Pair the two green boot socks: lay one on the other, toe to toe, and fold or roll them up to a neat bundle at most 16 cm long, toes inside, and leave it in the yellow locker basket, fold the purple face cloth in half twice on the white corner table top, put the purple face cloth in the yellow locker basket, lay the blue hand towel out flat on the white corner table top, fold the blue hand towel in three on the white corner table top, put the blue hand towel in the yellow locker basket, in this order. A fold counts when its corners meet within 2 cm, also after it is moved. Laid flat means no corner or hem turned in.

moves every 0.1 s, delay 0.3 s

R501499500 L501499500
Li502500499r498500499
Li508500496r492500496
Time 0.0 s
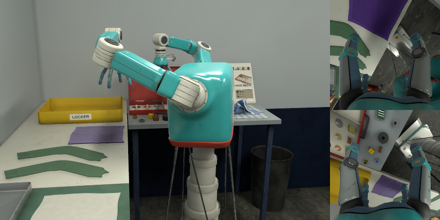C515 R492579715500600501478501403126t500427623i572500623m500572623r428500623e552545751 L442570632500600501522499598126t500573623i573500623m500427623r427500623e446529560

Li514500492r486500492
Li519500488r481500488
Li516500489r484500489
Li511500492r489500492
Li506500495r494500495
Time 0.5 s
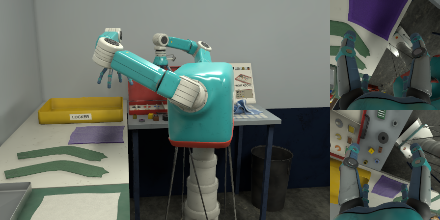C515 R492579715500600501478500402126t500427623i572500623m500572623r428500623e553545751 L442570632500600501522499598126t500573623i581500619m500427623r419500619e446529560

Li502500498r498500498
Li502500499r498500499
Ri502500499r498500499 Li501500500r499500500
Ri509500496r491500496 Li501500500r499500500
Ri512500494r488500494
Ri520500488r480500488
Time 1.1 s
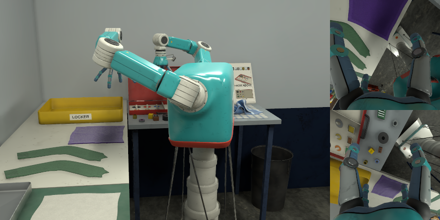C515 R492579715500600501478501402126t500427623i572500623m500572623r428500623e553545751 L442570632500600501522499598126t500573623i596500609m500427623r404500609e446529560

hold
Ri512500491r488500491
Ri506500495r494500495
hold
Rt500501500m500499500 Lt500499500m500501500
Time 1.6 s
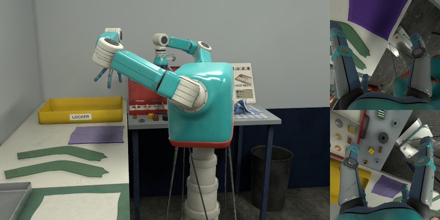C515 R492579715500600501478501402126t500427623i590500613m500572623r410500613e553545751 L442570632500600501522499598126t500573623i596500609m500427623r404500609e446529560

Rt500509500m500491500 Lt500491500m500509500
R500498499t500512500m500488500 L501498500t500488500m500512500
Rt500511500m500489500 Lt500489500m500511500
R501498500t500508499m500490499 Lt500492500m500511500
Rt500506500m500490500 L500498499t500494500m500511500
Rt500505500m500489500 L501498499t500495500m500511500
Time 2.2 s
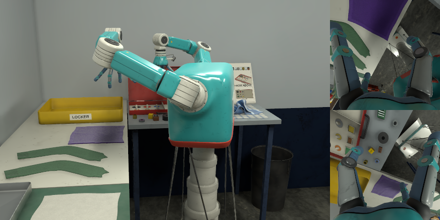C515 R492579715500600501478501402109t500438623i596500609m500561624r404500609e552545751 L442570632500600501522499598109t500562623i596500609m500438624r404500609e446529560

Rt500506500m500488500 Lt500495500m500511500
Rt500507500m500489500 Lt500494500m500511500
Rt500508500m500489500 Lt500493500m500511500
R501498499t500508500m500488500 L501497500t500492500m500511500
Rt500508500m500488500 Lt500492500m500512500
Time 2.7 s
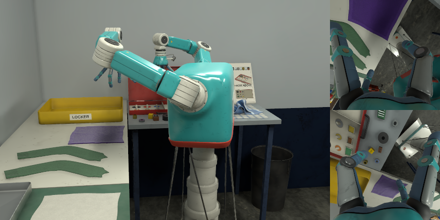C515 R492579715500600501478500402087t500447623i596500609m500548623r404500609e552545751 L442570632500600501522499598088t500554624i596500609m500452624r404500609e446528560

R501498500t500507500m500488500 Lt500492500m500512500
Rt500510500m500488500 Lt500491500m500513500
Rt500512500m500494500 Lt500488500m500506500
Rt500512500m500494500 Lt500487499m500506499
Rt500512500 Lt500487499 B503500500
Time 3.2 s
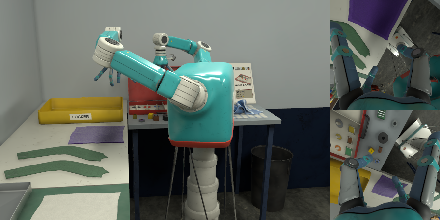C515 R492578715500600501478501402060t500458623i596500609m500531624r404500609e552545751 L442569632500600501522499598060t500542624i596500609m500468624r404500609e447528560

Rt500507497i499500501m500486495r501500501 Lt500493497i499500500m500514495r501500500 B509500500
Rt500503500i500500499m500499500r500500499 Lt500498500i500500499m500501500r500500499 B513500500
Rt500502500 L499500500t500494498m500508497 B509500500
Lt500502501m500495502 B504500504
Ri502500498 Lt500498499m500503499r497500497 B505500512
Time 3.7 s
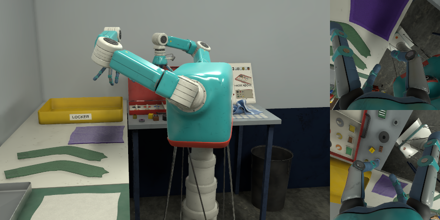C515 R490578716500600501478500403032t500475622i596500609m500520622r404500609e551545751 L440569632500600501522499598032t500526622i595500610m500480621r405500610e445528561

Ri502500498m500501500r498500498 Lt500501501i502500498m500495502r498500498 B508500524
R497500500i502500498r498500498 Lt500499501 B511501536
Rr498500498 L498500499i502500498r498500498 B514501547
Ri502500498r498500498 Li504500496r498500498 B517502553
R499499499i502500498r498500498 L499499499r498500498 B519504557
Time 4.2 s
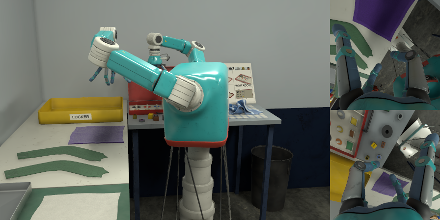C515 R482578715500600501482500402034t500476623i593500611m500524623r407500611e543544752 L435569629500600501518499598032t500525622i592500612m500479622r408500612e442528559

Ri502500498r496500496 B521506561
Ri504500496 B523508563
Lr496500497 B525509561
B526511558
B526514559
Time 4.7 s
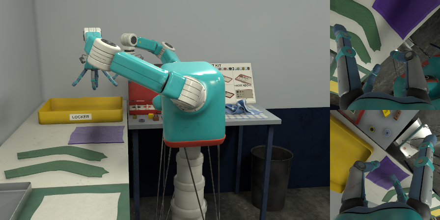C515 R446578700500600500507500400034t500476623i591500613m500524623r408500613e499545753 L422569606500600501493499600034t500524623i592500612m500476623r410500614e446528541

Lr497500497 B525516559
Lr497500497 B524518556
L501499500r497500497 B524520551
Lr498500498 B523522546
B522524541
